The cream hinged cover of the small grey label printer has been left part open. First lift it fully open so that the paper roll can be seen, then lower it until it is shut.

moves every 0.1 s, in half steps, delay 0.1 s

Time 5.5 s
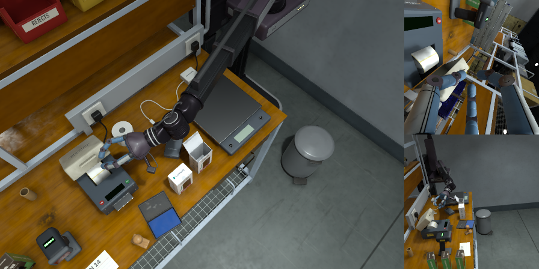C563 R428715336411528463471404499025t500480647i518510647m482510647e495698381

hold
R494498503
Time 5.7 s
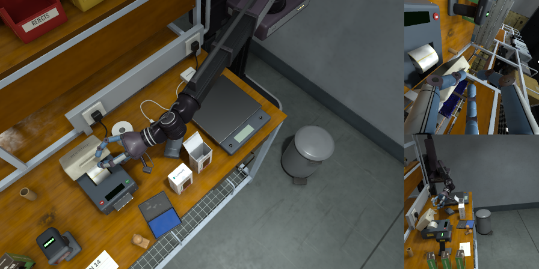C563 R426715337411528465470405501025t500480647i518510647m482510647e493698380

hold
hold
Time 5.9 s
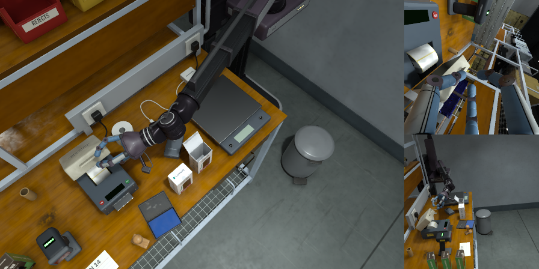C563 R425715337410528465470405502025t500480647i518510647m482510647e492698380

R500500500
hold
R496502500500498498500
R484508500500488496500
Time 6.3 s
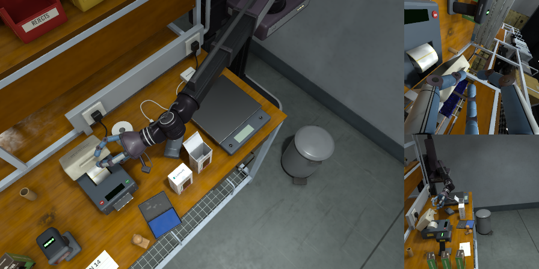C563 R425715337410528465470405502025t500480647i518510647m482510647e492698380

R468514502503476492500
R455520505503466488500
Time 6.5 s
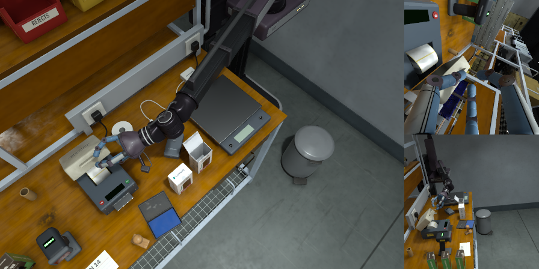C563 R424715337412529462469405500025t500480647i518510647m482510647e491698381

R449522506505466489500
R451522506505474489500
